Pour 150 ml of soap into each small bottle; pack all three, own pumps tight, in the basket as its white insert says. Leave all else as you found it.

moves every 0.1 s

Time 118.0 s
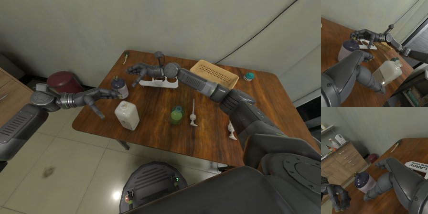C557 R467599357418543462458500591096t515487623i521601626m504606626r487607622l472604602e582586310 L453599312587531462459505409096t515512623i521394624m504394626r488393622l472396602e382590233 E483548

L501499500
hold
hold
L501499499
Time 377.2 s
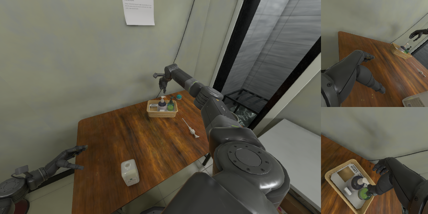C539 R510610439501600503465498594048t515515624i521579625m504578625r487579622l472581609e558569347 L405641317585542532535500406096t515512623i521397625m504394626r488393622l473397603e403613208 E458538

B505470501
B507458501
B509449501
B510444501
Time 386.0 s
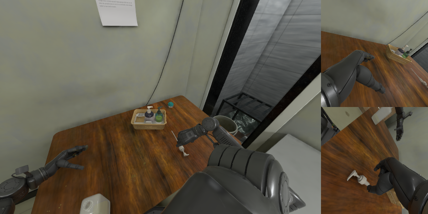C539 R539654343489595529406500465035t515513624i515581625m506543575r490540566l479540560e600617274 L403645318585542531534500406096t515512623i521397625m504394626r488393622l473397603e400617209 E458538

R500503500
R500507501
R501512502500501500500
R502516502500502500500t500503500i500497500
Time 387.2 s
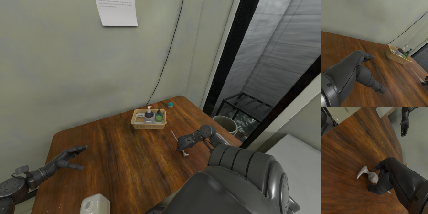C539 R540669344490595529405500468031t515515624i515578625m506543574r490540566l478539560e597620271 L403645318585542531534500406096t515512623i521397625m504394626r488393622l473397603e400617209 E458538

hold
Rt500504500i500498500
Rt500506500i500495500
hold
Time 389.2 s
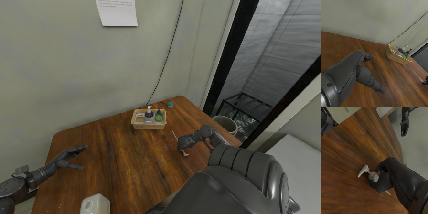C539 R540669344490595529405500468012t516528624i515568625m506543567r490540560l479540554e597620271 L403645318585542531534500406096t515512623i521397625m504394626r488393622l473397603e400617209 E458538

E528524
Rm500500497r500501498l500501498 E550543
E558550
Rm500501498r499501498l500501498 E546539
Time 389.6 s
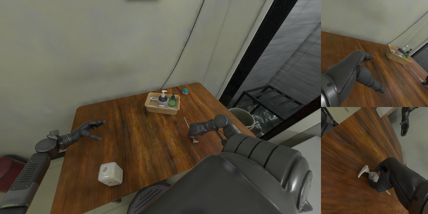C547 R556660337494595531402500482012t515528624i515568625m506543564r490541557l478541552e602612256 L417636331589542518520500402096t515512623i521397625m504394626r488393622l473397603e398609224 E468547

hold
hold
Rt500519494m500501499r500502499
hold
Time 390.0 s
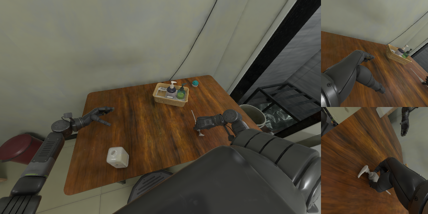C551 R566659332497595531400500491013t515528624i515568625m506545563r490543556l478542551e604610248 L427635339590542510511500401096t515512623i521397625m504394626r488393622l473397603e398607234 E472550

hold
hold
R499496500 L500499494
R499492499 L500499486
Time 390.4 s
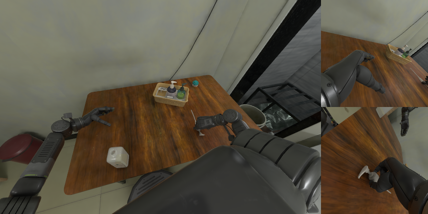C551 R566658332497595531400500491013t514528624i515568625m506545563r490543555l478542551e604610248 L428634339590542510511500401096t515512623i521397625m504394626r488393622l473397603e398607234 E472550

R499485499 L500500473
R497480498499501500500 L500499463
R491475497496501500500 L501500452
R483471494493502501500 L502499446
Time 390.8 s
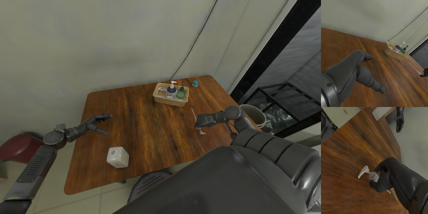C551 R564650331497596528400499492013t514528624i515568625m506545562r490543555l478542551e606608249 L428635322590543510511500401096t515512623i521397625m504394626r488393622l473397603e394609219 E472550

R473469491490502502500 L502500442500501499500
R464469488487503502500 L502499442e489490444
R458470486484504502500 L502499443
R455471484482505503500e497504529 L502499444
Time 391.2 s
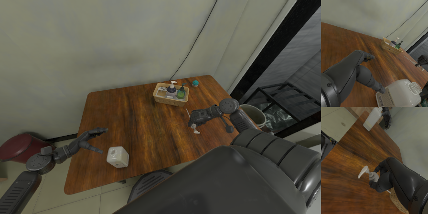C551 R549638325496599510400496498013t514528624i515568625m506545562r490543555l478542551e608607257 L429634299590542510511500401096t515512623i521397625m504394626r488393622l473397603e390605196 E472550

R454471484481505504500e494505531 L502499450500501500500
R454471484481505504500e492504534 L502500457
R454470485482504503500e490504536 L501500470
R454471485482505503500 L500500480499501499500
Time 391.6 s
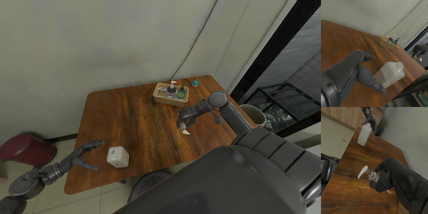C551 R531626318491598485400492505013t514528624i515568625m506545562r490543555l478542551e605609270 L430634283590543510510501401096t515512623i521397625m504394626r488393622l473397603e389599180 E472550

R453471485482505503500 L499500491
R454472484481505504500
R454472484481505504500
R454472484481505504500
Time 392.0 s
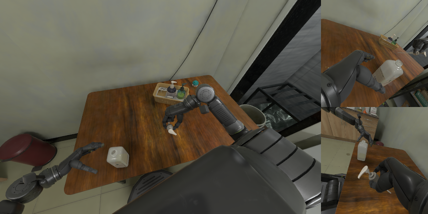C551 R511613312485591461402490515013t514528624i515568625m506545562r490543555l478542551e596609287 L429632284590542508509500400096t515512623i521397625m504394626r488393622l473397603e387596181 E472550

R454471484482505504500e465512527
R454471483482505504500e461513523
R454472483482505504500e459512520
R455473484482505503500e459511518
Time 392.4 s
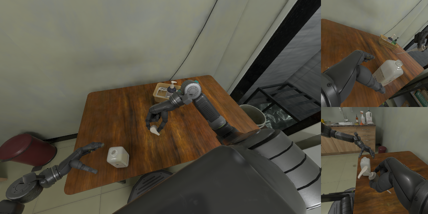C551 R494602306479580444403490523013t514528624i515568625m506545562r490543555l478542551e581614297 L429633284590542508509500400096t515512623i521397625m504394626r488393622l473397603e387596181 E472550

R454472484481505503500
R454472483481505504500
R454472483481505504500
R455473483482505503500
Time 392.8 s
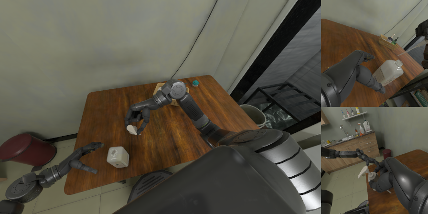C551 R473589297471559425405493532013t514528624i515568625m506545562r490543555l478542551e564617303 L429632284590542508509500400096t515512623i521397625m504394626r488393622l473397603e387596181 E472550

R455473482482505503500e454507499
R456473483482505504500e455507494
R460475484484505503500e459506492
R467479487486504503500e472501498
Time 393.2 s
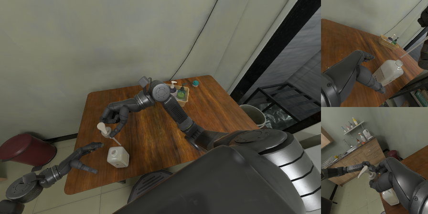C551 R456578290464539415408498538013t514528624i515568625m506545562r490543555l478542551e546620302 L429633284590542508509500400096t515512623i521397625m504394626r488393622l473397603e388596181 E472550

R477486490490503502500e486498502
R486491495494502501500t503519495e495497504
R494495498497502501500e498498502
R498497500
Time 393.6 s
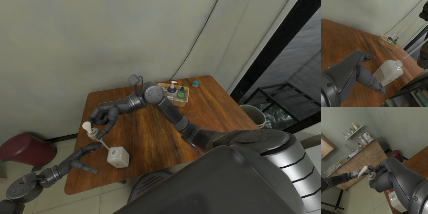C551 R450575287461531413409499541013t514528624i515568625m506545562r490543555l478542551e542619303 L429633284590542508509500400096t515512623i521397625m504394626r488393622l473397603e388596181 E472550

R500499500e502499503
Re504497506
hold
hold
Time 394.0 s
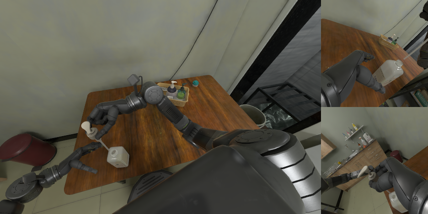C551 R450574287461531414409499541013t515528624i515568625m506545562r490543555l478542551e543618305 L429632284590542508509500400096t515512623i521397625m504394626r488393622l473397603e388596181 E472550

hold
hold
hold
R502500501 L502500502
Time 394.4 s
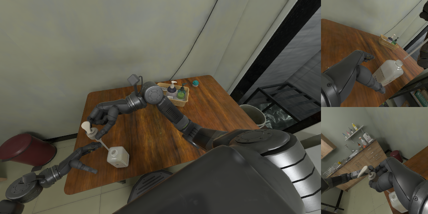C551 R450574287461531414409499541013t515528624i515568625m506545562r490543555l478542551e543618305 L429632284590542508509500400096t515512623i521397625m504394626r488393622l473397603e388596181 E472550

R503500501
hold
hold
hold
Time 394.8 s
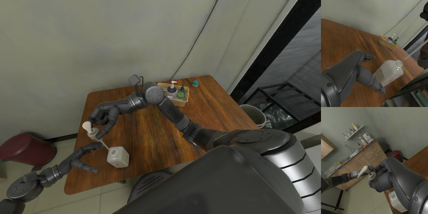C551 R450574287461531414409499541013t515528624i515568625m506545562r490543555l478542551e544618305 L429633285590542508509500400096t515512623i521397625m504394626r488393622l473397603e388596182 E472550

L503500501500501500500
L507502502500502500500
L513504503500503500500
L517506503t500497501i500502501m500503500r500503500l500503501
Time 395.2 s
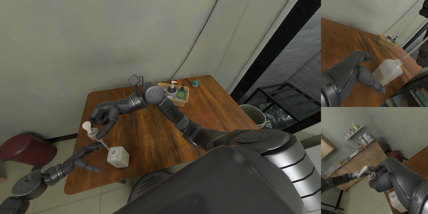C551 R450574287461531414409499541013t515528624i515568625m506545562r490543555l478542551e544618305 L432634285591542505506500400096t515512623i521397625m504394626r488393622l473397603e388597183 E472550

L522508503501502500500t500495501i500503500m500505499r500505500
L525509502501502500500t500496501m500505500r500505500
L526510502t500497501i499500500m501500500r500504500
L525511502t500491502i500503501m500502501
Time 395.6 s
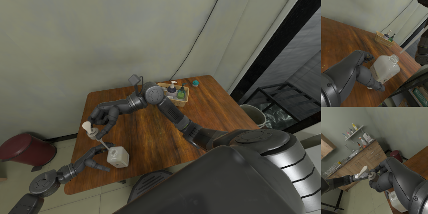C551 R450574287461531414409499541013t515528624i515568625m506545562r490543555l478542551e544618305 L442638286591542504504501400094t515507624i521399625m504398625r488399622l473403606e391602185 E472550

L523510502t500498500i500501500m500502500
L520508502
L515506501t500504499
L509504501
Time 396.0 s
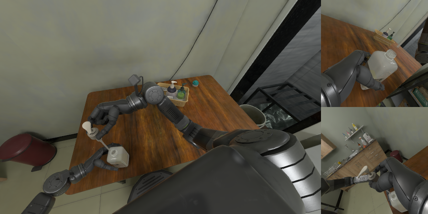C551 R450574287461531414409499541013t515528624i515568625m506545562r490543555l478542551e544618305 L449641286591542504504501400090t515506624i521401625m504400625r488400622l473403606e394605186 E472550

L505502500
L502500500
Rt501520494
Lt500497500i500503500m500503500r500503500l499503502
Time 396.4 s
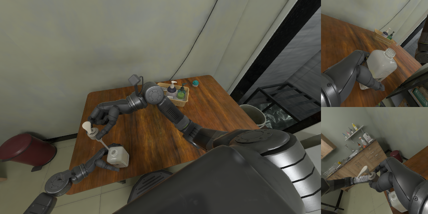C551 R450574287461531414409499541013t514528624i515568625m506545562r490543555l478542551e544618305 L450642286591542504504501400091t515506624i521401625m504400625r488400622l473403606e394606186 E472550

Lt500495500i500505500m500505500r500505500l499505502
Li500505500m500505500r500505500
Lt500496500i500505500m500505500r500505500
Lt500496500i500505500m500505500r500505500l500506501
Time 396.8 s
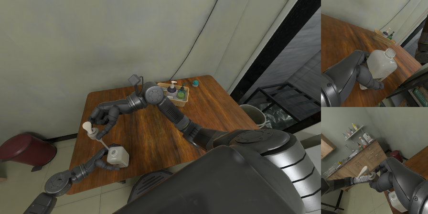C551 R450574287461531414409499541013t514528624i515568625m506545562r490543555l478542551e544618305 L450642286591542504504501400079t515501625i521407625m504407625r488406622l473408608e394605186 E472550

Lt500496500i500505500m500505500r500505500l500508501
Lt500496500i500505500m500505500r500505500l500508501
Lt500496500i500505500m500505500r500505500l500506500
Lt500496500i500505500m500505500r500505500l500505500
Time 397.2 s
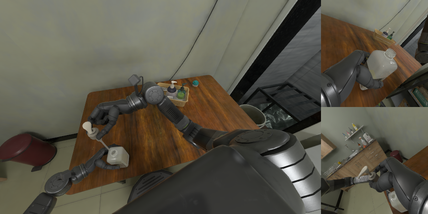C551 R450574287461531414409499541013t514528624i515568625m506545562r490543555l478542551e544618305 L450642286591542504504501400067t515496625i521414625m504413625r488413622l473418609e394605186 E472550

Lt500496500i500505500m500505500r500505500l500505500
Lt500501500i500501500m500505500r500505500l500505500
Lt500501500i500499500m500505500r500505500l499500500
Lt500494500i500502500m500501500r500504500l500497500
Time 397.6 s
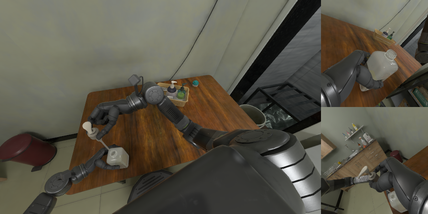C551 R450574287461531414409499541013t514528624i515568625m506545562r490543555l478542551e544618305 L450642286591542504504501400066t515497624i521415625m504418625r488418622l472421609e394605186 E472550

Lt501480499i500509499m500502499
Lt502469497i500514499m500504499r500503500l500499500
Lt501469496i500515499m500507499r500504500l500501500
Lt501469495i500517498m500509498l500502500
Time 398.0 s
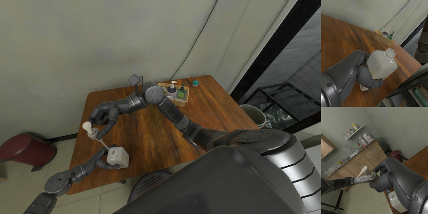C551 R450574287461531414409499541013t514528624i515568625m506545562r490543555l478542551e544618305 L450642286591542504504501400061t516492624i521416625m504417625r488418622l473419609e394605186 E472550

Lm500510499r500505499l500502500
Lt500470496l500502500
Ll500502500
hold
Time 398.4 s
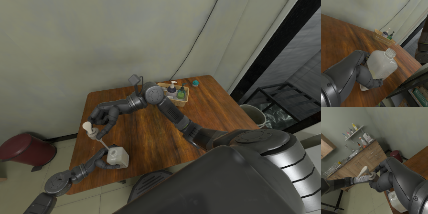C551 R450574287461531414409499541013t514528624i515568625m506545562r490543555l478542551e544618305 L450642286591542504504501400060t516493624i521417625m504417625r488418621l473421609e394605186 E472550

hold
R501500501
R501501501500500499500
R501503501
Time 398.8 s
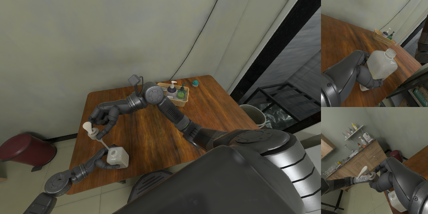C551 R450575287461532414409500541013t514528624i515568625m506545562r490543555l478542551e544618305 L450642286591542504504501400060t516493624i521417625m504418625r488418621l473421609e394605186 E472550

R501504500500500498500
R501504500
R501504500500501499500
R501505500500501499500
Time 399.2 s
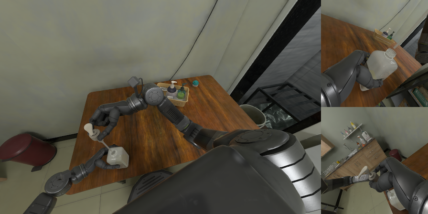C551 R450577287461532414409502542013t514528624i515568625m506545562r490543555l478542551e545618304 L450642286591542504504501400060t516493624i521417625m504418625r488418621l473421609e394605186 E472550

R501506500
R501506500
R501507501
R501510500t503520494 Lt499469495
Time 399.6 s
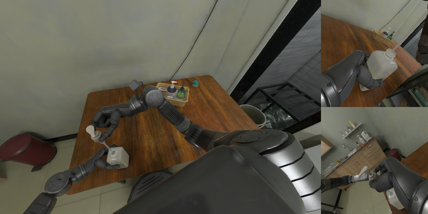C551 R450580287461533414409502542013t514528624i515568625m506545562r490543555l478542551e546619303 L450642286591542504504501400060t516493624i521417625m504418625r488418621l473421609e394605186 E472550

R501514500
R500518500
R499521501
R499523500
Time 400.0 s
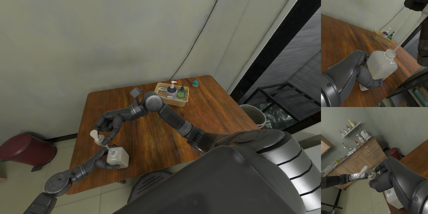C551 R450587287461533414409502542013t514528624i515568625m506545562r490543555l478542551e549621299 L450642286591542504504501400060t515493624i521417625m504418625r488418621l473421609e394605186 E472550

R500526500
R500527500
R500528501
R500527501
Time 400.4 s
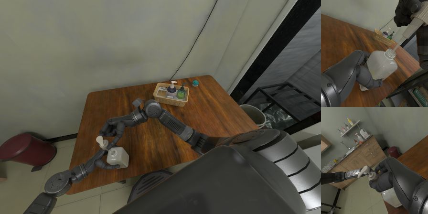C551 R450599287461533414409502542013t514528624i515568625m506545562r490543555l478542551e553624294 L450642286591542504504501400060t515493624i521417625m504418625r488418621l473421609e394605186 E472550

R500526500
R500522500
R501520500
R501518501
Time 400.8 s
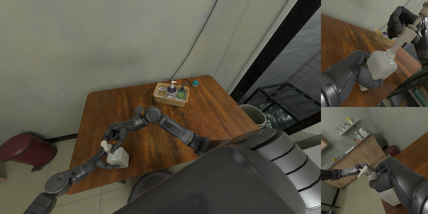C551 R450608287461533414409502542013t514528624i515568625m506545562r490543555l478542551e556625290 L450642286591542504504501400060t515493624i521417625m504418625r488418621l473421609e394605186 E472550

R501517501
R500514501
R500512501
R500509501
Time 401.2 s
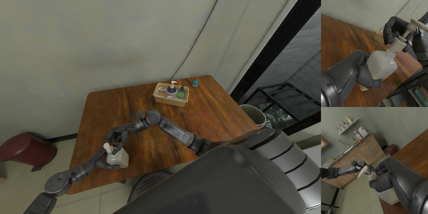C551 R450614287461533414409502542013t514528624i515568625m506545562r490543555l478542551e557626288 L450642286591542504504501400060t515493624i521417625m504418625r488418621l473421609e394605186 E472550

R501505501
hold
R501500501
hold
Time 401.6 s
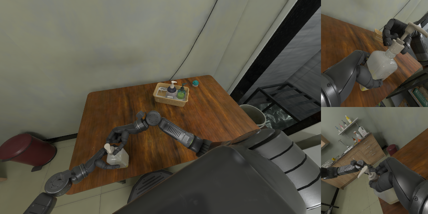C551 R450615287461533414409502542013t514528624i515568625m506545562r490543555l478542551e558626287 L450642286591542504504501400060t515493624i521417625m504418625r488418621l473421609e394605186 E472550

R500500501
hold
hold
hold
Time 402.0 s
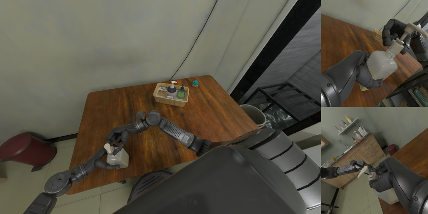C551 R450615287461533414409502542013t514528624i515568625m506545562r490543555l478542551e558626287 L450642286591542504504501400060t515493624i521417625m504418625r488418621l473421609e394605186 E472550

R501500500
R501500500501500501500
R501502499
R501503499501499501500
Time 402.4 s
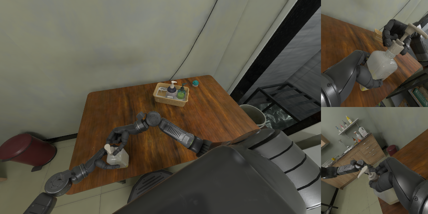C551 R450615286461533414409501542013t514528624i515568625m506545562r490543555l478542551e558626287 L450642286591542504504501400060t515493624i521417625m504418625r488418621l473421609e394605186 E472550

R501505500
R501505500
R501506501e500502494
R501506500
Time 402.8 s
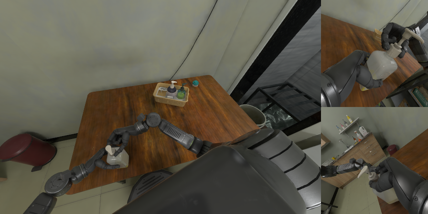C551 R450618286461533414409500541013t514528624i515568625m506545562r490543555l478542551e558626286 L450642286591542504504501400060t515493624i521417625m504418625r488418621l473421609e394606186 E472550

R500505501
R500504501
hold
R501502501
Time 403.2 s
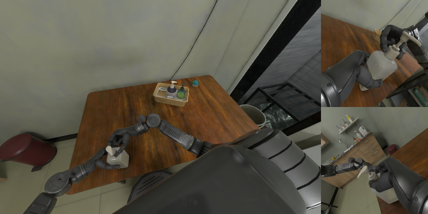C551 R450619286461533414409500541013t515528624i515568625m506545562r490543555l478542551e558627285 L450642286591542504504501400060t515493624i521417625m504418625r488418621l473421609e394606186 E472550

hold
hold
hold
R500501501e506496509
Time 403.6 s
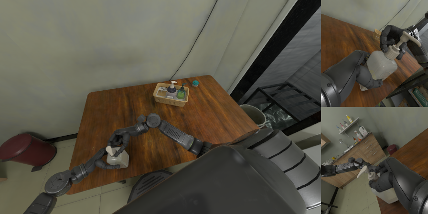C551 R450619286461533414409500541014t515528624i515568625m506545562r490543555l478542551e558627285 L450642286591542504504501400060t515493624i521417625m504417625r488418621l472421609e394606186 E472550

R500501501501500500500e515488526
Re521480539
Rt500520493e521476543 L501500501499500500500
Re517473543
